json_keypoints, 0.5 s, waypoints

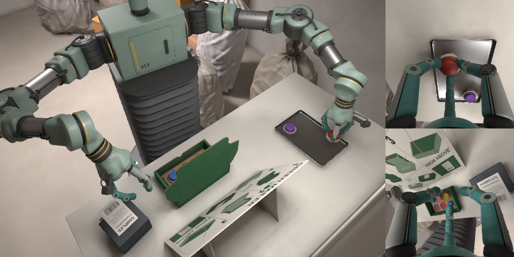R 562 -230 250, 33 33 -88, -64 -60 -47, 42, tips 0 -29 147, 25 15 147, -25 14 147. L 594 502 73, 10 5 -99, 64 -77 3, 34, tips 0 24 146, 22 -13 146, -22 -12 147. Base. Camera 960 -227 937, -58 24 -78, 44 89 -5
{"right": {"points": [522.5, -269.7, 356.2, 582.3, -211.2, 264.7, 542.3, -248.8, 235.7], "thumb": [0.0, -29.2, 146.7], "index": [25.1, 14.7, 146.9], "middle": [-25.1, 14.4, 146.7]}, "left": {"points": [581.0, 496.2, 192.4, 610.7, 481.5, 74.0, 576.5, 522.8, 72.5], "thumb": [0.0, 23.9, 146.0], "index": [22.3, -13.4, 146.4], "middle": [-21.5, -11.6, 146.6]}, "base": [0.0, 0.0, 0.000]}

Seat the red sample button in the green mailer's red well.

{"right": {"points": [521.7, -270.1, 356.6, 581.6, -211.5, 265.2, 541.5, -249.0, 236.1], "thumb": [0.0, -28.5, 146.7], "index": [24.9, 14.8, 147.0], "middle": [-25.3, 14.3, 146.7]}, "left": {"points": [511.1, 374.4, 209.6, 557.3, 361.0, 98.0, 540.0, 395.6, 93.5], "thumb": [0.0, 14.0, 142.0], "index": [8.3, -5.5, 140.4], "middle": [-6.5, -4.6, 139.6]}, "base": [0.1, 0.0, -0.001]}
